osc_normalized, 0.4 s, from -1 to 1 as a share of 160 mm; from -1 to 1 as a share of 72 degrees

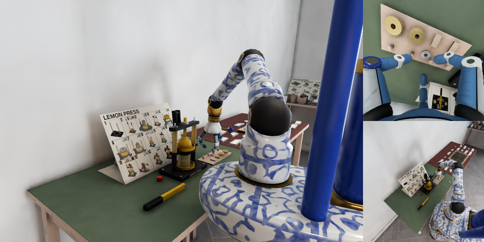R 351 -478 45, 4 -1 -100, 39 92 0, 50, tips 0 -34 136, 27 16 134, -28 16 135. Base. Camera 24 691 493, 38 -89 -24, -92 -40 2

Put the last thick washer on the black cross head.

[-0.018, 0.021, -0.088, 0.004, 0.016, -0.070, 0.52, 0.000, 0.035, 0.002, -0.023, -0.010, -0.006, 0.026, -0.019, -0.002, 0.000, 0.000, 0.000]
